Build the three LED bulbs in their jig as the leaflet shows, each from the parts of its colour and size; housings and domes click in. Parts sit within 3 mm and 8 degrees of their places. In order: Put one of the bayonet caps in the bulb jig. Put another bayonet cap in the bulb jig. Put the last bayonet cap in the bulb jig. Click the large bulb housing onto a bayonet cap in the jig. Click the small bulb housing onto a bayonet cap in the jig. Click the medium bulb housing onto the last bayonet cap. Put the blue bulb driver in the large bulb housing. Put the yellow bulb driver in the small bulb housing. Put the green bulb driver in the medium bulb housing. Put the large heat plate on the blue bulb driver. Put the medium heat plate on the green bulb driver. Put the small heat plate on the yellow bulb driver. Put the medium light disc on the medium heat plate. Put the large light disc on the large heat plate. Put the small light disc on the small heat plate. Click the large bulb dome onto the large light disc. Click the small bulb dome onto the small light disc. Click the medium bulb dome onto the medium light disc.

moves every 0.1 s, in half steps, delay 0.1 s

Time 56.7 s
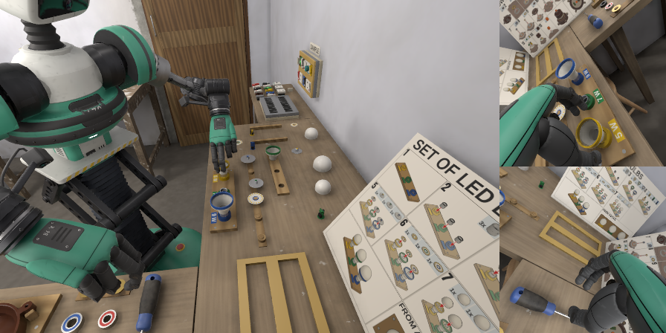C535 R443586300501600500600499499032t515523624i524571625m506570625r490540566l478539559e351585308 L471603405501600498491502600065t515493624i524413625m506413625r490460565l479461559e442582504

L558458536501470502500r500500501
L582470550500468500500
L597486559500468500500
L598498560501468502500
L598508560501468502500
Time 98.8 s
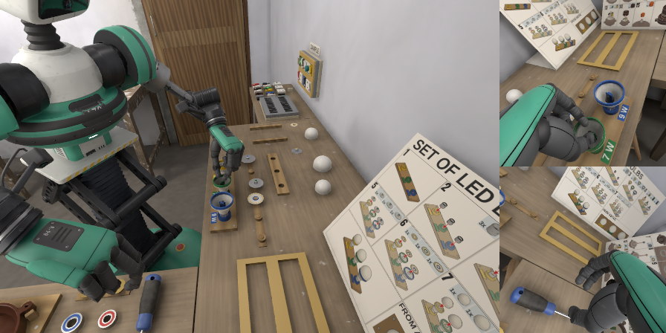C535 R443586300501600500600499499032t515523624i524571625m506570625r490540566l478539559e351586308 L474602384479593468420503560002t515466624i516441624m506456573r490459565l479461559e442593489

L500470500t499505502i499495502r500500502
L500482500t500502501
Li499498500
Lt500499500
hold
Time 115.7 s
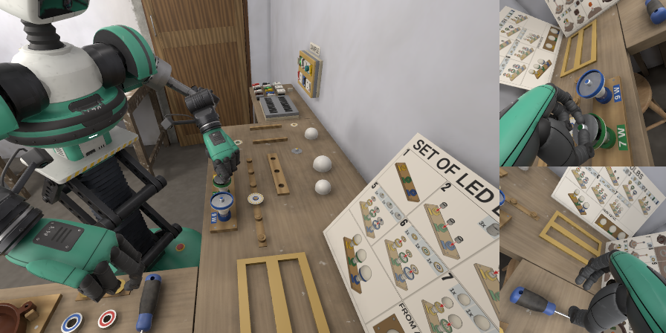C535 R443586300501600500600499499032t515523624i524571625m506570625r490540566l478539559e351585308 L474605383507600496452507587001t518466606i518443608m506457567r490459560l478460555e449588486

hold
hold
hold
Lt500499500i501503499
Lt500499500i500501500
Lt500501500i500499500
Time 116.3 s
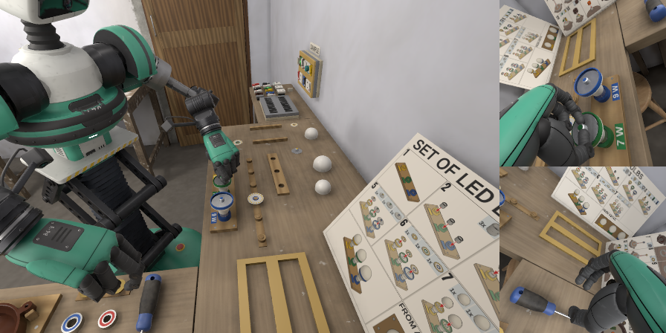C535 R443586300501600500600499499032t515523624i524571625m506570625r490540566l478539559e351585308 L474607384507600496452507587001t518466606i518443608m506457567r490459560l479460554e448588487

Lt500502500i500498500
Lt500503500i500498499
Lt500503501i499497500
Lt500502500i499495500m500500502r500500502l500500502
Lt500500499m500500504l500501502
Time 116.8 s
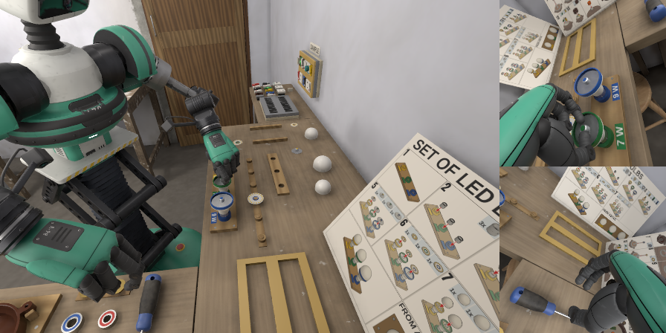C535 R443586300501600500600499499032t515523624i524571625m506570625r490540566l478539559e351585308 L474607384507600496452507587005t518469606i518441608m506456567r490459560l479460554e448588487

Lt500499499m500500505l501502503
Lt500499500m500500505r500500502l501501503
Lm500500502r500500502
Lm500500502r500500502
Lr500500502l500500501
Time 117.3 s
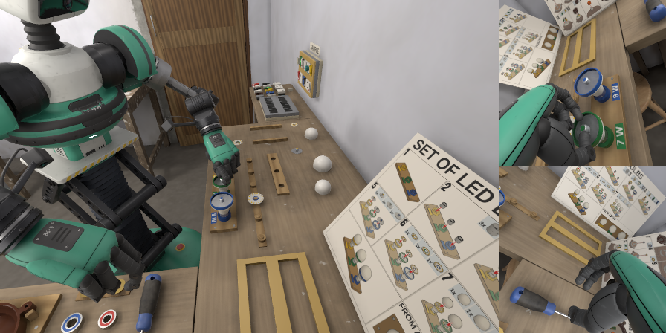C535 R443586300501600500600499499032t515523624i524571625m506570625r490540566l478539559e351585308 L474606384507600496452507587007t518469606i518436608m506457573r490459563l479461558e448588487

L500496500t500504500i500497499l500500501
L500484500
L508472507r500501501
L526470523501498502500
L544474544r500501501
L565484564500500503500
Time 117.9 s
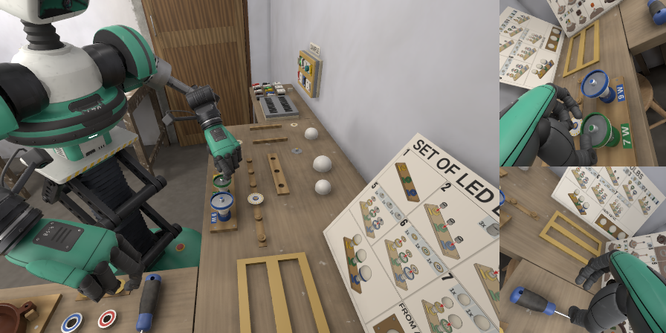C535 R443586300501600500600499499032t515523624i524571625m506570625r490540566l478539559e351585308 L476602385507600496451507587012t518473606i518433607m506457574r490460566l479461559e450586487

L578492576
L583498580501500502500
L583504580502500503500
L583510580
L583512580501500502500
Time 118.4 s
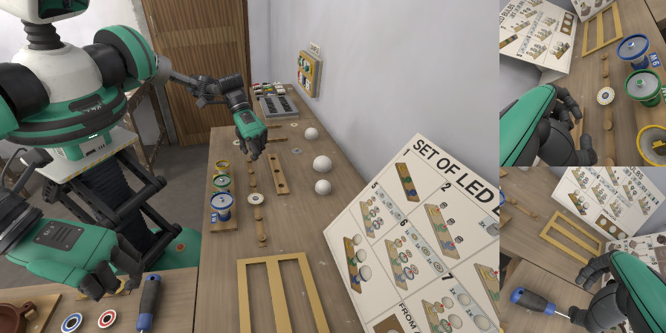C535 R443586300501600500600499499032t515523624i524571625m506570625r490540566l478539559e351585308 L496600404504600497451505587012t518473606i518433607m506457574r490460566l479461559e449578501

L580516580501500502500
L580518580501500502500
L582522578501500502500
L580528577501498502500
L578534576501498502500
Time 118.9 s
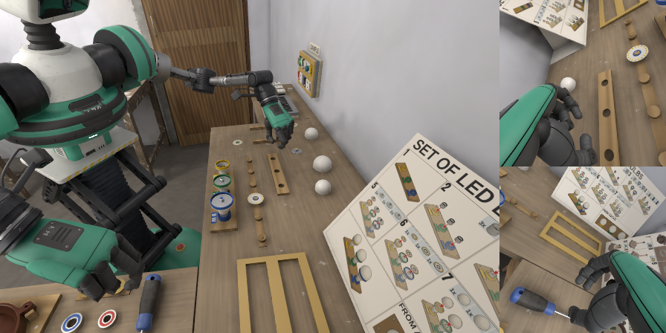C535 R443586300501600500600499499032t515523624i524571625m506570625r490540566l478539559e351585308 L517605425502600497451503587012t518473606i518433607m506457574r490460566l479461559e448573507

L572538573501500502500
L560540560501500502500
L544538544503500500500
L529532528503500500500
L518522516
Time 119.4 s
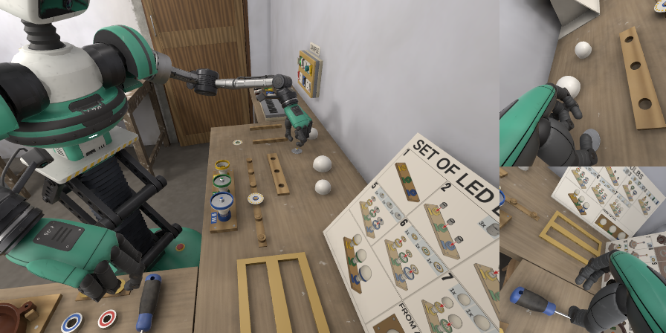C535 R443586300501600500600499499032t515523624i524571625m506570625r490540566l478539559e351585308 L535615442500600498451502587012t518473606i518433607m506457574r490460566l479461559e451574502

L507512509
hold
hold
hold
L499506498
